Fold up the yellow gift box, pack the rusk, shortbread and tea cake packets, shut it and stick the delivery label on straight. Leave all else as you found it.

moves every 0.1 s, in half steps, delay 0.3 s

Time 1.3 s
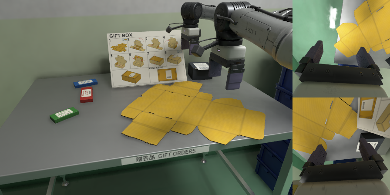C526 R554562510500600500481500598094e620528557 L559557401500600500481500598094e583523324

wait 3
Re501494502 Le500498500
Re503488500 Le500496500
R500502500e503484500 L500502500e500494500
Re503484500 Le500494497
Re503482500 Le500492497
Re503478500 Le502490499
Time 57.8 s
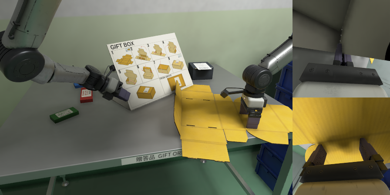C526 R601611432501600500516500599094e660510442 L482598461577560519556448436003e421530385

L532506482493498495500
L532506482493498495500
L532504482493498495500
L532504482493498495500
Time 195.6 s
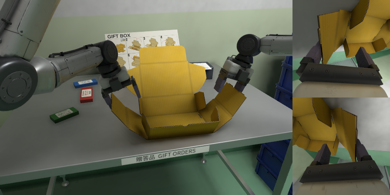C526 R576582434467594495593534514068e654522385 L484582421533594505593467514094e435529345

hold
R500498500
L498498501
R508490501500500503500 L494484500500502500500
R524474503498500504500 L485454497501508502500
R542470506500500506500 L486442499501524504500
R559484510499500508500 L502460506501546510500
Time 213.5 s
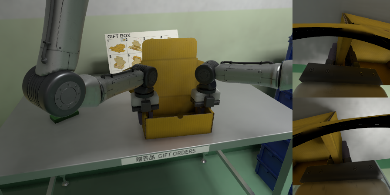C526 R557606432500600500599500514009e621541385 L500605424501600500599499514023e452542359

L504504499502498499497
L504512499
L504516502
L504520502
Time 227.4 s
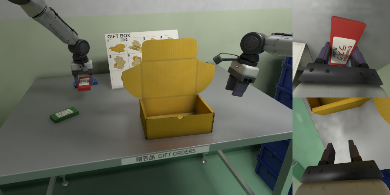C526 R582581432476597498487498599040e650526374 L426596496500600500402500478056e398487452

L519492388500480500500
L522490391499478498500
L527490394499478498500
L529492393500476500500
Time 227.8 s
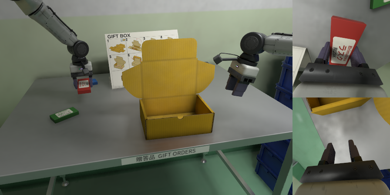C526 R582581432476597499487498599040e650526374 L428596488500600500404500473056e396484450

L532492393500476500500
L534490396499474498500
L537490399499474498500
L541490401500472500500
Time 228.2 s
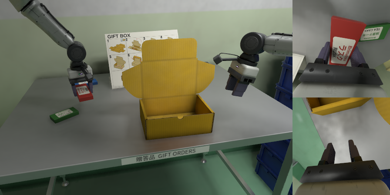C526 R582581432476597498487498599040e650526374 L433594465500600500409500458056e393479445

L548490400500470500500
L552490402500470500500
L558488408498466501500
L566488414498462501500
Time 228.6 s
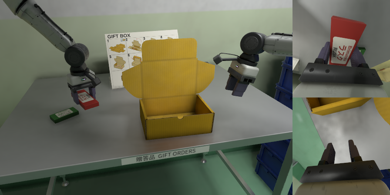C526 R582581432476597498487498599040e650526374 L442591441500600501421501439056e391480441

L577486427500456500500
L588484445500452500500
L597484471499452498500
L604484495499454498500
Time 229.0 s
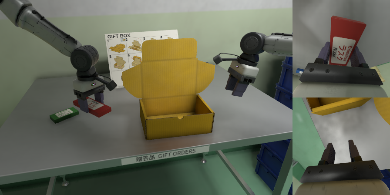C526 R582581432476597498487498599040e650526374 L454589422500600500439500421056e392489433

L607486510500462500500
L608490515500468500500
L609492516500470500500
L609494516500472500500
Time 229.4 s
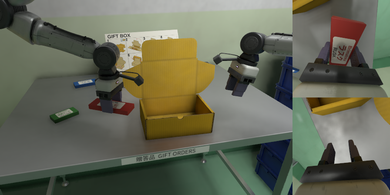C526 R582581432476597498487498599040e650526374 L475585417500600500469500405056e398505422

L609498516500476500500
L608502518502478499500
L608504520502482499500
L606508522500482500500
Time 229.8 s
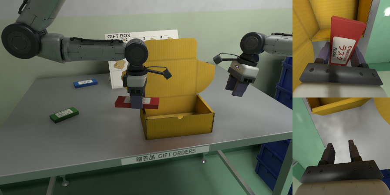C526 R582581432476597498487498599040e650526374 L495584420500600500487500401056e414524414

L606514524500482500500
L599522523500480500500
L565546517500484500500
L527572513500488500500
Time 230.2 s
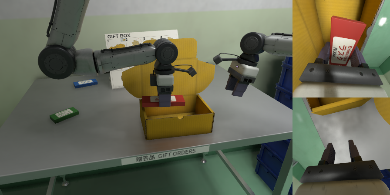C526 R582581432476597499487498599040e650526374 L520585424500600500504500400056e437540411

L502586509
L497586505
L498572501
L498552501
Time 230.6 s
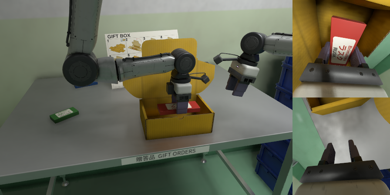C526 R582581432476597498487498599040e650526374 L532597428499600500514500401056e452545410

L497526500
hold
hold
L500500500
